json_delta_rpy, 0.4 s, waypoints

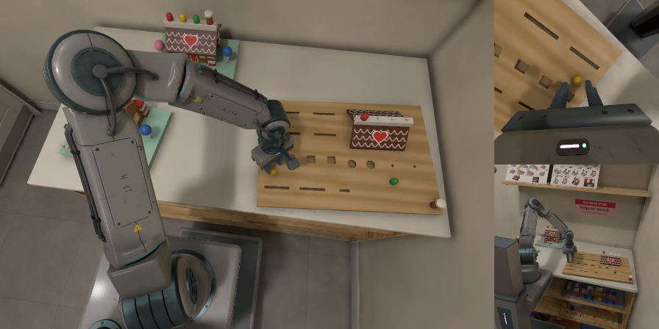R 412 -192 68, -12 -12 -98, -71 71 0, 33. Base. Camera 144 -149 797, 34 5 -94, 13 -99 0

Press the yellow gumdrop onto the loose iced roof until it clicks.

{"arm": {"position": {"x": -1.7, "y": -1.6, "z": -12.7}}}
